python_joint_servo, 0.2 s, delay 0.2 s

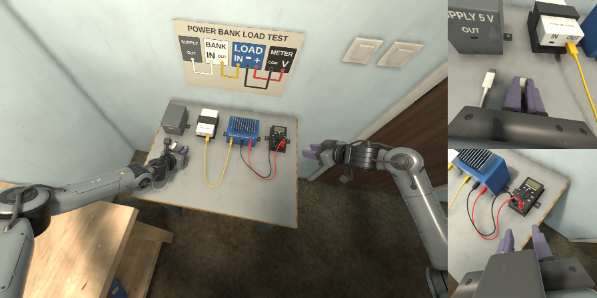R joints 19 48 -13 93 -64 -21 54, 566 -333 152, 51 36 -78, 57 -82 -1, 36. L joints 63 37 -114 76 7 -20 -88, 637 187 19, 73 -29 -62, -37 -93 0, 12. Torso joints 577. Base. Head 0 62. Camera 224 0 809, 47 0 -88, 0 -100 0
right.servo_j([0.327, 0.833, -0.226, 1.626, -1.112, -0.370, 0.948])
right.gripper.move(0.036)
left.servo_j([1.098, 0.645, -1.989, 1.318, 0.124, -0.354, -1.545])
left.gripper.move(0.012)
torso.move(0.577)
base.move(0.000, 0.000, 0.000)
head.move(0.002, 1.084)

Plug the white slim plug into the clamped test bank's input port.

left.servo_j([1.111, 0.655, -1.981, 1.355, 0.108, -0.384, -1.540])
left.gripper.move(0.000)
